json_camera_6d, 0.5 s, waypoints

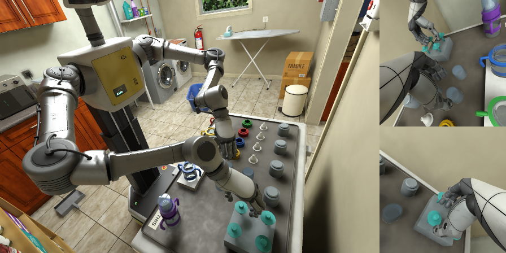R 162 233 533, 16 79 60, 87 17 -46, 53, tips 13 16 134, 25 85 135, 6 85 135, -11 86 132. L 140 105 720, 14 79 59, -18 -57 80, 53, tips 13 -16 134, 25 -86 136, 6 -86 136, -11 -85 131. Base. Camera 658, -16 -79 -60
{"right": {"position": [0.162, 0.233, 0.533], "rotation": [0.461, -0.593, 0.661, 0.874, 0.171, -0.456], "gripper": 0.053, "thumb": [0.013, 0.016, 0.134], "index": [0.025, 0.085, 0.135], "middle": [0.006, 0.085, 0.135], "ring": [-0.011, 0.086, 0.132]}, "left": {"position": [0.140, 0.105, 0.720], "rotation": [-0.975, 0.216, -0.060, -0.175, -0.568, 0.804], "gripper": 0.053, "thumb": [0.013, -0.016, 0.134], "index": [0.025, -0.086, 0.136], "middle": [0.006, -0.086, 0.136], "ring": [-0.011, -0.085, 0.131]}, "base": [0.000, 0.000, 0.000]}

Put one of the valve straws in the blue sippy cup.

{"right": {"position": [0.162, 0.233, 0.533], "rotation": [0.460, -0.594, 0.660, 0.874, 0.171, -0.456], "gripper": 0.053, "thumb": [0.013, 0.016, 0.134], "index": [0.025, 0.085, 0.135], "middle": [0.006, 0.085, 0.135], "ring": [-0.011, 0.087, 0.132]}, "left": {"position": [0.253, 0.109, 0.754], "rotation": [-0.776, 0.466, -0.425, -0.611, -0.391, 0.688], "gripper": 0.047, "thumb": [0.013, -0.021, 0.134], "index": [0.025, -0.082, 0.136], "middle": [0.006, -0.082, 0.136], "ring": [-0.011, -0.082, 0.131]}, "base": [0.000, 0.000, 0.000]}
